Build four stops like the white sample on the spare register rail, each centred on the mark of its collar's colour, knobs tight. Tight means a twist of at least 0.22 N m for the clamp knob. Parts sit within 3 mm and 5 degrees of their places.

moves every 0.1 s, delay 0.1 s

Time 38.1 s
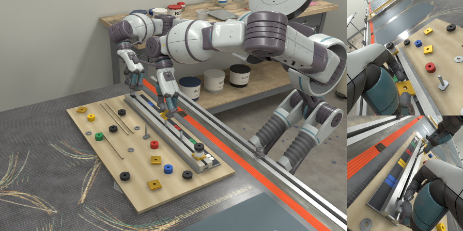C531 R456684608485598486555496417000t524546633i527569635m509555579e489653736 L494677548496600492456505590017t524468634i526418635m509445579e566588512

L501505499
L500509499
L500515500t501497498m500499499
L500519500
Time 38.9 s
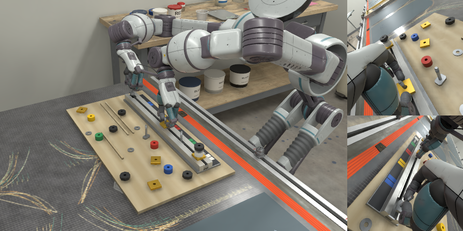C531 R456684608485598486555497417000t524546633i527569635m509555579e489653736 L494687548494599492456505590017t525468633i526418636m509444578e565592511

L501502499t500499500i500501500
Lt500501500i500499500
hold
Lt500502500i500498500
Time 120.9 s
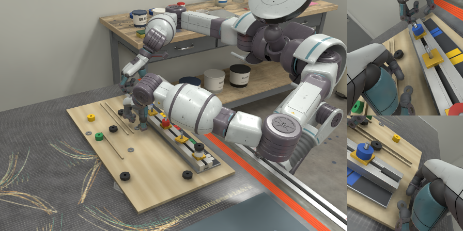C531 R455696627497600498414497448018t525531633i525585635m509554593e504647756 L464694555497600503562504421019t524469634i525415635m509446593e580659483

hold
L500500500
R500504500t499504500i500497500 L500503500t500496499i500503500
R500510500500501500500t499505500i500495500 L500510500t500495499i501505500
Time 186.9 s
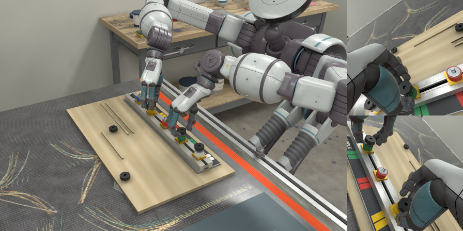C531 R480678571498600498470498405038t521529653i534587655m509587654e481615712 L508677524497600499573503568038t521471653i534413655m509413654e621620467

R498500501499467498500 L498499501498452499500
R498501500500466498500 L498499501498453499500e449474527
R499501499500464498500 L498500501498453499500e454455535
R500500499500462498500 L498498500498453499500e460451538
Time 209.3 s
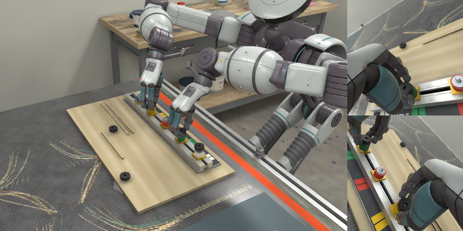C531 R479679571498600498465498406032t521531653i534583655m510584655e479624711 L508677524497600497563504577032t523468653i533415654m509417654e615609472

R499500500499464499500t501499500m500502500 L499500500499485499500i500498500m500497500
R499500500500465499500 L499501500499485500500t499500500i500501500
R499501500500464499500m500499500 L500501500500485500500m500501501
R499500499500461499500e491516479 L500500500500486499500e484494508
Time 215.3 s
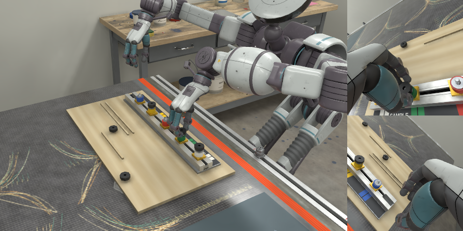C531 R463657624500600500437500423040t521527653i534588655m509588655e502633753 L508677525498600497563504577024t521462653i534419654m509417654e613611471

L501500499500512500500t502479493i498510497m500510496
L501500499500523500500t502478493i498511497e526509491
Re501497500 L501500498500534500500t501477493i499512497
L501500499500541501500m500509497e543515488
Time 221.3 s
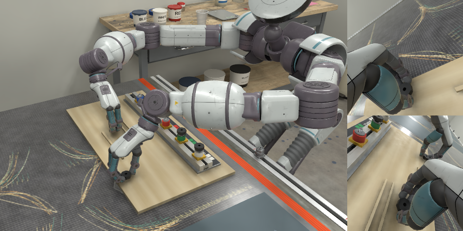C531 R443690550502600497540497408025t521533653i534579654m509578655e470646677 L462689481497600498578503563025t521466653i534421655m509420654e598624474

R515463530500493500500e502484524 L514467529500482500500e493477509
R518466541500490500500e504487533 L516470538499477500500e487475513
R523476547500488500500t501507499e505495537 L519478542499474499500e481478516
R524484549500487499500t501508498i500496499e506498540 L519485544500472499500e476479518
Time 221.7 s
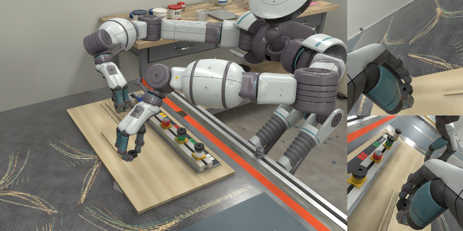C531 R451675566501600497552497414025t521533653i534579654m509578655e472640691 L469675496497600497554504584025t521466653i534421655m509420654e594613478

R525490550501487499500t501509498m500496499e508500539 L519487544500471499500e473482521
R525494551501487499500e509502539 L520491545500471498500e470484523
R524498549501487499500i499496499e510503537 L520492545500471498500e469488524
R519503540501489499500e509504530 L520494546500471498500e468488526
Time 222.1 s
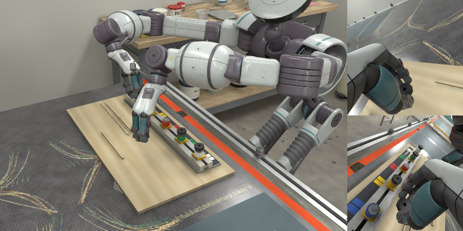C531 R461672586502600497567497425024t521534653i534579654m509579655e476640708 L478671514497600497515504599025t521466653i534421655m509420654e584606487

R514507528501492498500 L520496545500471498500e471475532
R507506514 L520497545500471498500e473465538
R503503506 L520498545500470498500e475464541
R501500501 L520500544501471498500e477469540
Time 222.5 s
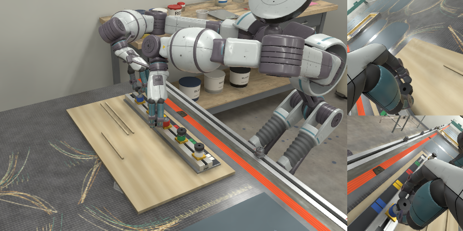C531 R465674594503600498571496430024t521534653i534579654m509579655e477641713 L486670532499600496473503596025t521466653i534421655m509420654e573595500

L519502541501473498500e481471539
L515504534500478498500e484482530
L511505525500483499500e487495518
L506505513501491499500e492502507
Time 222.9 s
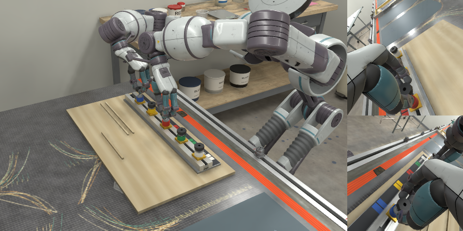C531 R465674594504600498572496430024t521534653i534579654m509579655e477642713 L493671546500600496446504584025t521466653i534421655m509420654e568587511

Le497501502
L500501500501499499500
L500500501
hold
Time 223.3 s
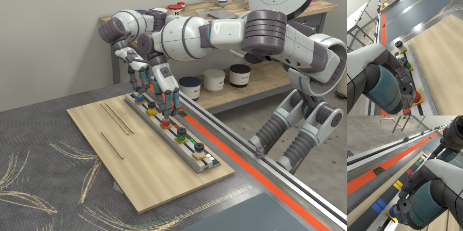C531 R465674594504600498572496430024t521534653i534579654m509579655e477641713 L494672548501600497441503581025t521466653i534421655m509420654e566587513

hold
hold
R500504499 L500504500499500500500
R500508499500500501500 L499508500499500501500
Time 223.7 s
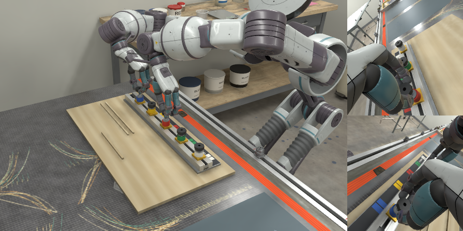C531 R465674594504600498571496430024t521534653i534579654m509579655e477641713 L493672548501600497441503581025t521466653i534421655m509420654e566587513

R500510500 L499510500499501501500
R499509500 L500509500
R500505500 L500506500
R500502500
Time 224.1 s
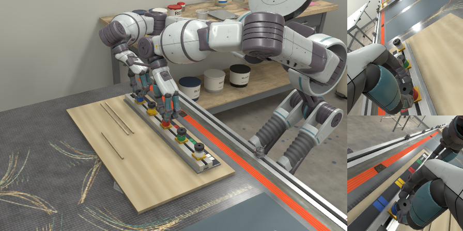C531 R465678594503600498572497430024t521534653i534579654m509579655e478643714 L493676548501600496442504581025t521466653i534421655m509420654e565589513

L500501500
hold
R500501500500502500500t501510498i499495499m499495498 L500501500500501500500t502490498i499507498m500504499
R500501500500511500500t502516496i499492498m499492497 L500501500500511500500t503484496i499509497m499506498
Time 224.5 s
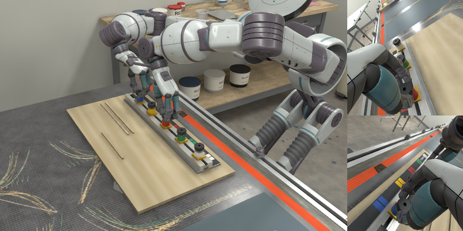C531 R465678594503600498571497430024t521534653i534579654m509578655e478643714 L493676548500600495442504582025t521466653i534421655m509420654e565589513

R499501500500523500500t502517496m499491497 L500501500501524500500t503482496i499510497m499507498
R500501501500535500500t502518496i498491498e514493533 L500501500501537500500e518492487
R500501501499542500500 L500501500500545500500t501483495i498510497
R500501501499544500500m500492497 L501501500500550500500
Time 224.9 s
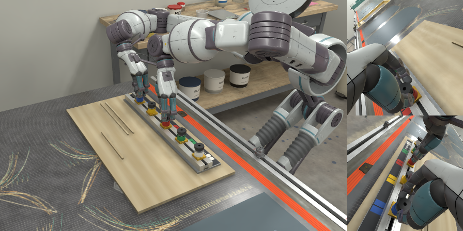C531 R465678594502600498533498406023t521535653i534579655m508578655e482641725 L493676548499600496486504599023t523464653i534422655m508421654e571586508

R500501501499542500500e515491528 L501501499500553500500e536514459
R500501500499540501500 L500501499500554500500e539537446
R500501500499540501500 L501502499501555500500t499484496e543554441
R500501500499540501500 L501502499501555500500
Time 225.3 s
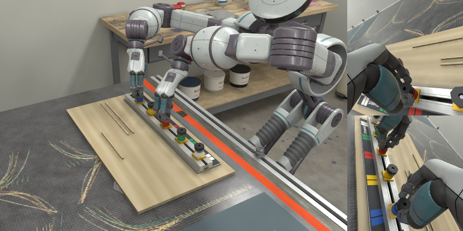C531 R465678594500600498475498403023t521535653i534579655m509578655e487637733 L493676548499600496559504581023t523464653i534422655m508421654e586599488

R500501500500540501500 L501501499501554501500
R500501500500540501500 L501501500501551501500
R500501500500541501500 L501501499502547501500e543523474
R500501500500543501500 L500501499502543501500
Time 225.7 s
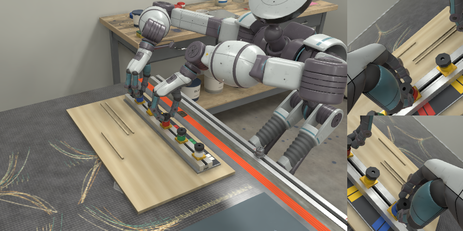C531 R465678594499600498432498427023t521535653i534579655m509578655e486636731 L493676548498600497596503528023t522464653i534422655m508421654e601608477

R500501500501545501500 L500501499502540501500
R500501499501547501500 L500501499502537501500e519517489
R500501499501548501500 L500501498502535500500
R500501499502548501500e481491443 L500501499502534500500
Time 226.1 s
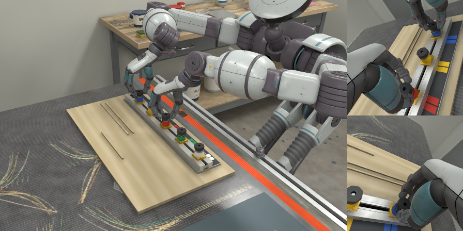C531 R465678594498600499401498484023t521535653i534579655m509578655e480633718 L494676548497600499596503473023t522464653i534422655m508421654e611615471

R500501499502548500500e486477442 L500501499502535500500
R500501499502548500500e494458445 L500501499501535500500
R500501499503549500500e501443448 L500501499501537500500
R499501500503549500500e507440450 L500501500501540499500
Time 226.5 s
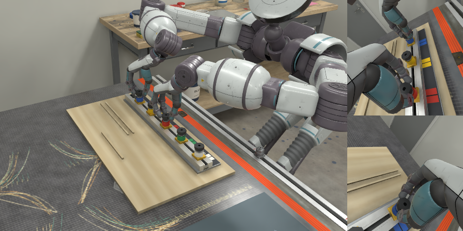C531 R465678595498600501413498550023t521535653i534579655m509578655e474623696 L494676548497600501571503430023t522464653i534422655m508421654e610623469

R499501500502548500500e510449455 L499501499501541499500t499484495m501507497
R499501500502543500500e509464463 L499501500501540499500
R499500500502535500500t502512497i499493498m500494498e507476472 L499501500500534499500t499489497i499507498m500505498
R499500500501516500500t501503499i500498499m500498499e507480484 L498501501500516499500t500497500i500502500m499502500
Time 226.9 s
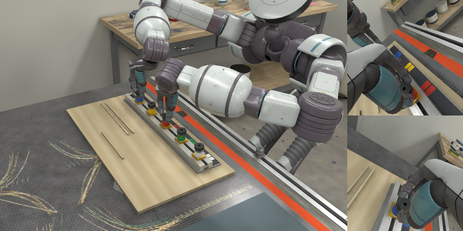C531 R465678595499600503461496592023t521535653i534579655m509578655e478603679 L494676548498600504522504402023t521464653i534422655m509420654e599633472

R499501500501496500500t500499500i500501500m500501500e508480496 L497500501500496499500t501500500i500499500m499500500
R500501500501479500500e507484508 L499500501500479499500t501500500m500499500
R500500500500468500500i500501500m500501500 L500501500499468500500t501500500i499499500
R500501500500459499500t500499500i500501500m500501500e500505532 L500501500500462500500t500501500i500499500m500499500
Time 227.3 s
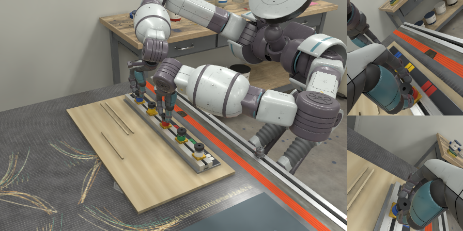C531 R465678594498600504451495587026t521533653i534581655m509579655e481595676 L494676548499600503532503405026t522466653i535420655m508419654e598633473

R500500500500453500500t500497500i500504500m500504500 L500500500500461501500t500503500i500497500m500497500
R500501501499452500500t500493500i499507500m500509500 L500500500500462501500t500506500i500492500m500494500
R501499501499452500500m501509500e501523555 L501499500500464501500t500505500m501495500e520472499
R501499501499453500500t501498500i500502500m501504500e500536560 L501499501500466501500t500501500i499497500
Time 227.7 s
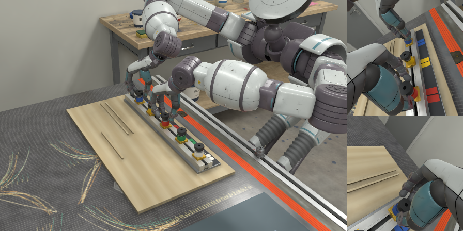C531 R465678594497600503405497530039t521527653i533587655m509587655e481601697 L493677548498600501581502441038t522472653i534413655m508413655e610622470

R500500502498453500500t501502500 L500499501500466501500m501500500
R499501502498453500500e512527560 L500500501500466501500e500495502
R499500501498453500500m500499500 L500500500499463501500e490517499
R500500500498454499500 L500500499499460501500e481517502
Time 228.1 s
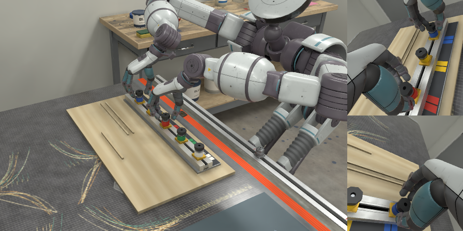C531 R465678595496600502404497471038t521529653i534587655m509588655e483610714 L494676548497600501598503480037t522471653i533413655m509413654e612616470

R499500500498456499500 L499500500499458501500
R498499501498460499500 L499499501499456500500e466486516
R499501502498462498500 L499500502499454500500
R499500501498464498500 L499499501498452500500e452480528
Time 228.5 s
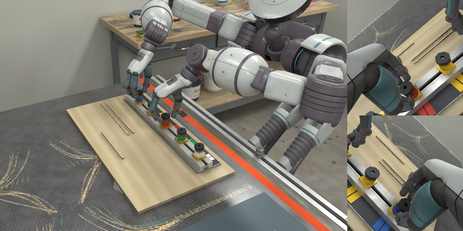C531 R465678594497600500439498421037t521529653i534587655m509587655e488618730 L494676548497600500591503541037t522471653i533413655m509413654e602619473

R499500500498465498500e501518508 L499499500498450499500
R499500500499465498500 L499499500498450499500e450476537
R498500500499464498500 L499500501498450499500e455468541
R499499500499464498500 L500499501498451499500e461462544
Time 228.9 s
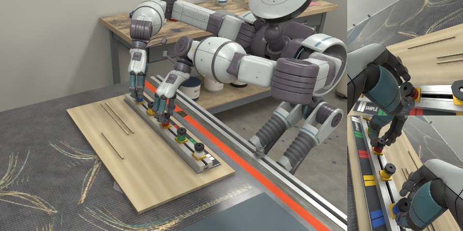C531 R465678594499600498487498401037t521529653i534587655m509587655e489625734 L493677548498600498543503590037t522471653i533413655m509413654e584612485

R500500500500463498500 L500498501498453499500e468456547
R500500499500461499500t500503500i500496500m500497500 L500498500498454499500t500498500i500504500m500502500e473459546
R500500499500460499500t500505500i500494500m500495500 L500498499499456499500t500495500i500507500m500505500e477469541
R499500499500463498500t500505500i500493500m500495500 L499499499499461498500i500507500m500505500e482476535
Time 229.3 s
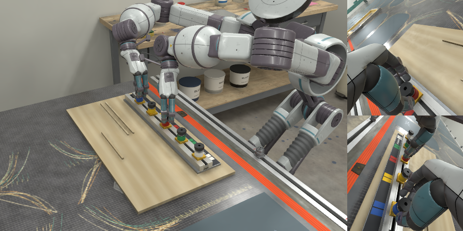C531 R465678595500600497541497409034t522531653i534585655m509585655e485628727 L494676548500600497477503597034t522470653i533415655m509415654e570596502

R500499498501471498500t500505500i500493500m500494500 L499499499500470499500t499496500i500507499m500505500e487482527
R500500499501481498500t500504500i500498500m500494500e490507478 L499499500500480499500t500501500i500507500m500505500
R501499499501491499500t500501499i499497499m500499499 L500498499500490499500i500502500m500505500
Rt500509497i499495498m499497498 Lm500505500
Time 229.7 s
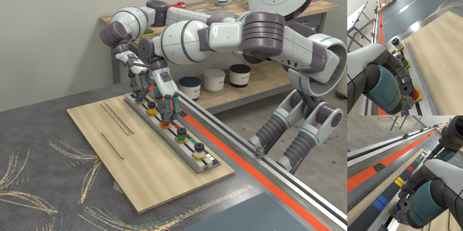C531 R465678594503600497571496430026t522533654i534580655m509580655e479632716 L494676548502600497442504581027t520470653i534423656m509422655e565589513

Rt500515495i499492497m499495497 L500499500m500505500
Rt500516496i499492498 Li500500499m500505500
R500499500m500494498 Lt502493499i499505499m500502499
Lt502485497i499508498m500504497
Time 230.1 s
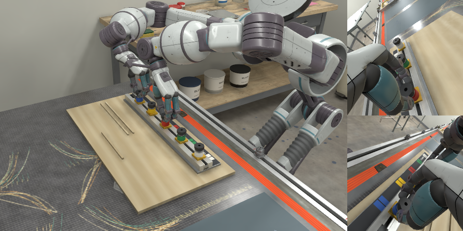C531 R465678594503600498571496430023t522535653i534579655m509580654e479632716 L494676548503600497442504581026t520470654i534422655m509426655e565589513

R500498500i498491498 Lt502479495i499510497m499507496
hold
Li498510497m499508497
Rt500516496i499491497m500493497
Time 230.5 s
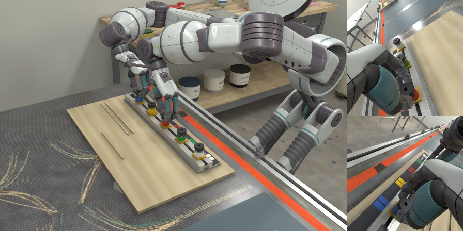C531 R465678594503600498571496430023t522535653i534579655m509580654e479632715 L494676548503600497442504581023t520468653i534424655m509426654e565589513

hold
Rt501517496
R500498500500508500500 L501500500500508500500
R500498500500519500500 L501500499500520501500e509493495
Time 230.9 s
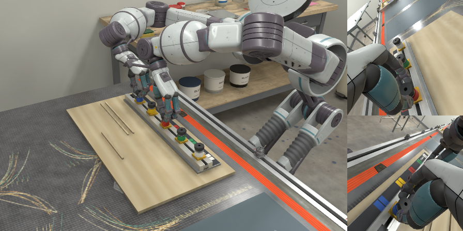C531 R465678594503600498571496429023t522535653i534578655m509579654e479632715 L494676548502600497443504582023t520468653i533423655m509426654e565589513

R501498501500531500500 L501500499500532501500
R501498501500539501500e517492533 L501500500500542500500
R501498501500542501500 L501500499500547500500e528494477
R501498501499540501500 L501500499500548501500e532508465
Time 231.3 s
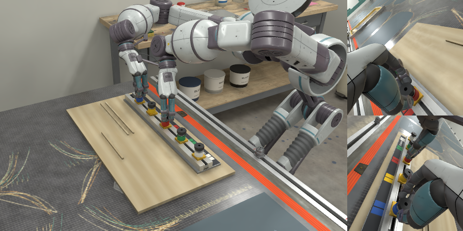C531 R465678595502600499524498403023t521536653i534578655m509580654e485628728 L493676547501600496498504600023t520468653i533423655m509426654e573586506

R501498500498537501500 L501500499501548501500e534531451
R500499500499536501500 L500500499501549501500e538541447
R500499500499535501500 L500500498501550501500e543543449
R501498500499536501500e501503502 L501500499501549501500
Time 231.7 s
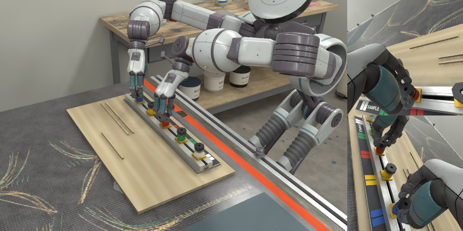C531 R465678595500600498477498403023t521536653i534578655m509580654e489625734 L493676547499600496556504583023t521468653i533423655m509426654e584595492

R501498500500536501500e495512496 L500500499501548501500
R500499501500538501500e491510487 L500500500502547501500
R500498500500540501500 L500500500502545501500
R500498499501542501500 L500500499502543501500
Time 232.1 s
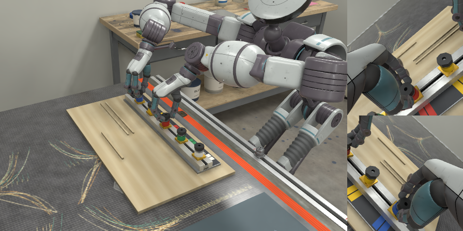C531 R465678595499600498426498433023t521536653i535579655m509580654e486628730 L493676547497600497598503521023t521468653i533423655m509426654e605609475

R500498499501544501500 L500500499502540500500
R500498499501547501500e481483451 L500500500502537500500e516516490
R499498499501548501500 L500500500502535500500
R499498499502548501500e483482440 L500500500502534500500t500481495i499511497
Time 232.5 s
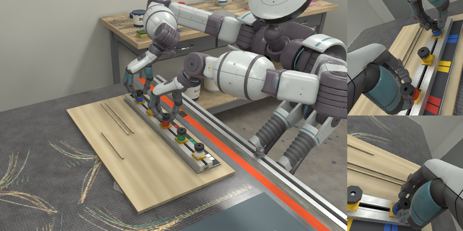C531 R465678595498600499401497485023t521536653i534578655m509580654e481624718 L493676548497600499596503472023t521468653i533423655m509426654e611615471

R500499499502547500500e488477441 L500500500502534500500
R500499499502547500500e496461441 L500500500501535499500
R500498499503548500500e502453443 L500500501501536499500
R500498499503548500500e506455446 L500500501501539499500
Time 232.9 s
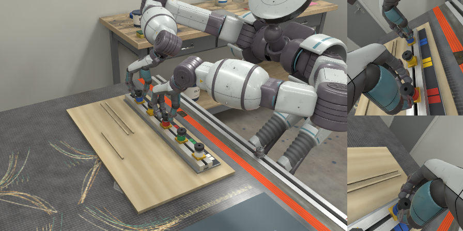C531 R465678595497600501414498550023t520535653i534578655m509579654e477614696 L493676548497600501571503429023t520467653i534423655m509426654e610623470

R499498500502547500500t504517495i498491497e508463453 L500500500501541499500
R499498500502543499500e510467461 L499500501500540499500
R500498500501535499500t503512497i498494498m500495498e508477471 L500499502500533499500t501487497i499508498m500505498
R501498500501516499500t500503500i500498500m500499500 L501499501500515499500t500496499i500502499m500502499
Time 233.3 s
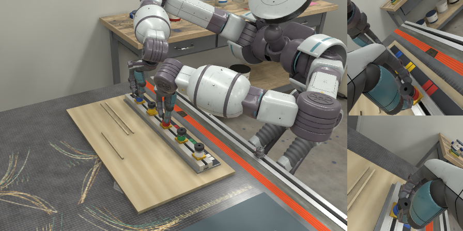C531 R464678595498600503461496592023t521536653i534578655m509579654e480598678 L493676548498600503521504402023t520467653i534423655m509426654e598633472

R501498500501496499500t499500500i501500500m500501500 L501499500500496498500t500501500i500499500m500499500
R501498500501479500500t499500500i500501500e503494509 L502500500500479499500
R501499500500467500500t500500499m500501500 L501500500499468500500i500499500m500499500
R502499500500458500500t500499500i500501500m500501500e504496530 L502499500500462500500t501500500i500499500
